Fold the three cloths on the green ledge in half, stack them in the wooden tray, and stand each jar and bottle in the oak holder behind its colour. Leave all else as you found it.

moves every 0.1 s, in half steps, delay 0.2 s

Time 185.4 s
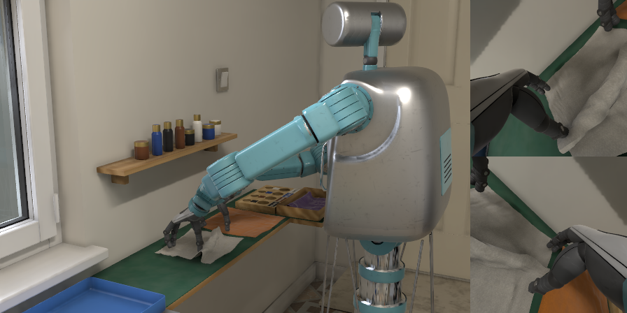C512 R480658711500600500412500548080t515499625i521594626m504594625e573600714 L460659666500600500588500452085t515503624i521404626m504403625e494584587

L503500500
hold
hold
hold
Rt500504500i500496500m500494500 Lt500494500i500503499m500505500
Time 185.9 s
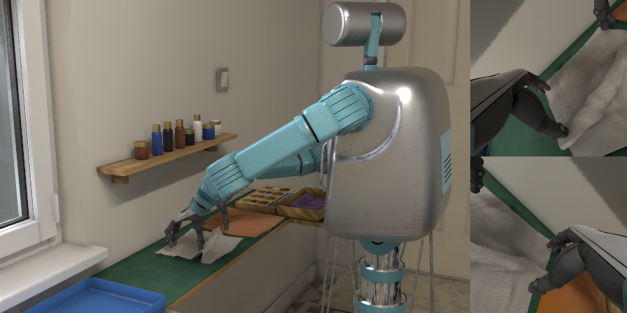C512 R480657711500600500412500548080t515499625i521594626m504594625e573600714 L461658666501600500588500452084t515503624i521404626m504403625e494584587

R501502499t500510500i500490500m500489500 L501500499
R503502497t500511500i500489500m500488500 Li500504500m500505500
R503502497t500510500i500490500m500488500 L504500499t500496500i500505500m500505500
R504502499499498501500t500510500i500489500m500488500 L506500497t500493500i500506500m500503500
R503504500t500509500i500489500m500489500 L506500497t500498500i500502500
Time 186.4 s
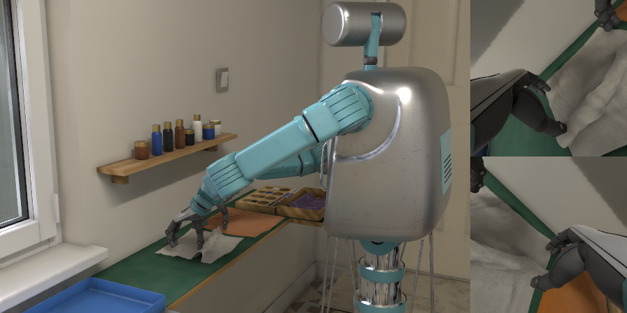C512 R480658711500600500412500548058t515510625i521583626m504582625e573600714 L461658666501600500588500452073t515497624i521408625m504409625e494584586

R500506500t500509500i500495500m500495500 L506502497t500494500i500503500m500502500
R500508500t500502500i500495500m500497500 L506504497t500501500i500500501
R500508500t500503500 L506506497i500501500m500501500
R500508500t500500499 L504508499t500503500i500499500
